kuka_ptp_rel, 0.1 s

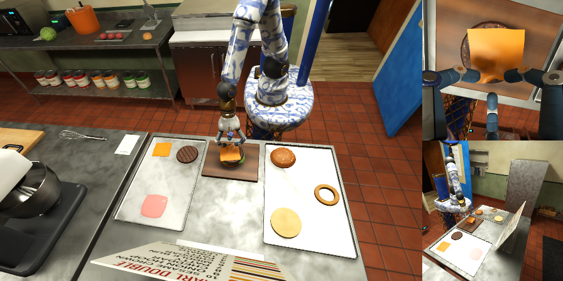R joints 43 16 9 136 16 21 58, 361 -167 78, 19 4 -98, -28 -96 -10, 39, tips 0 -29 132, 24 13 132, -24 13 132. Torso joints 578. Base. Camera 912 -71 755, -62 -20 -75, -19 98 -10

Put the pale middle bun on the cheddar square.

PTP_REL {A1 5.79, A2 -1.76, A3 3.87, A4 1.51, A5 7.05, A6 -0.04, A7 -8.43}
GRIP(43.7)
